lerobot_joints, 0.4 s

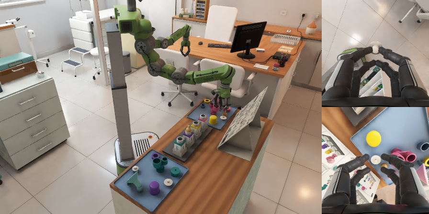R joints 37 28 38 45 120 147 -15, 516 -525 115, -1 0 -100, -14 99 0, 26, tips 18 -21 147, 18 21 147, -18 21 146, -18 -21 146. L joints 27 34 35 40 125 141 -96, 588 451 121, 0 0 -100, 97 -26 0, 11, tips 19 13 146, 18 -13 146, -18 -4 146, -18 7 146. Torso joints 743. Base. Camera -158 -1679 952, 19 82 -55, 97 -23 -1
{"right_j1.pos": 36.8, "right_j2.pos": 28.4, "right_j3.pos": 38.4, "right_j4.pos": 45.1, "right_j5.pos": 119.9, "right_j6.pos": 147.4, "right_j7.pos": -14.9, "right_grip.pos": 20, "right_thumb_x.pos": 18.5, "right_thumb_y.pos": -20.6, "right_thumb_z.pos": 146.7, "right_index_x.pos": 18.4, "right_index_y.pos": 20.9, "right_index_z.pos": 146.7, "right_middle_x.pos": -18.4, "right_middle_y.pos": 20.5, "right_middle_z.pos": 146.3, "right_ring_x.pos": -18.4, "right_ring_y.pos": -20.5, "right_ring_z.pos": 146.3, "left_j1.pos": 26.6, "left_j2.pos": 34.4, "left_j3.pos": 35.0, "left_j4.pos": 40.3, "left_j5.pos": 125.2, "left_j6.pos": 141.0, "left_j7.pos": -96.5, "left_grip.pos": 8, "left_thumb_x.pos": 18.7, "left_thumb_y.pos": 13.3, "left_thumb_z.pos": 146.0, "left_index_x.pos": 18.4, "left_index_y.pos": -13.3, "left_index_z.pos": 146.2, "left_middle_x.pos": -18.4, "left_middle_y.pos": -4.1, "left_middle_z.pos": 146.2, "left_ring_x.pos": -18.4, "left_ring_y.pos": 6.8, "left_ring_z.pos": 145.9, "t1.pos": 743.3, "forward.pos": 0.0, "left.pos": 0.0, "turn_left.pos": 0.0}

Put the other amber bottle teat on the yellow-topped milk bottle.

{"right_j1.pos": 29.0, "right_j2.pos": 44.2, "right_j3.pos": 15.3, "right_j4.pos": 45.7, "right_j5.pos": 130.6, "right_j6.pos": 133.0, "right_j7.pos": 24.4, "right_grip.pos": 21, "right_thumb_x.pos": 18.5, "right_thumb_y.pos": -20.4, "right_thumb_z.pos": 146.6, "right_index_x.pos": 18.4, "right_index_y.pos": 21.8, "right_index_z.pos": 146.6, "right_middle_x.pos": -18.4, "right_middle_y.pos": 20.4, "right_middle_z.pos": 146.2, "right_ring_x.pos": -18.4, "right_ring_y.pos": -19.8, "right_ring_z.pos": 146.3, "left_j1.pos": 26.7, "left_j2.pos": 34.2, "left_j3.pos": 35.3, "left_j4.pos": 40.4, "left_j5.pos": 125.1, "left_j6.pos": 141.2, "left_j7.pos": -96.7, "left_grip.pos": 0, "left_thumb_x.pos": 18.7, "left_thumb_y.pos": 3.6, "left_thumb_z.pos": 142.2, "left_index_x.pos": 18.4, "left_index_y.pos": 1.3, "left_index_z.pos": 140.4, "left_middle_x.pos": -18.4, "left_middle_y.pos": 10.5, "left_middle_z.pos": 139.2, "left_ring_x.pos": -18.4, "left_ring_y.pos": -6.1, "left_ring_z.pos": 139.8, "t1.pos": 743.3, "forward.pos": -0.2, "left.pos": -0.1, "turn_left.pos": 0.0}
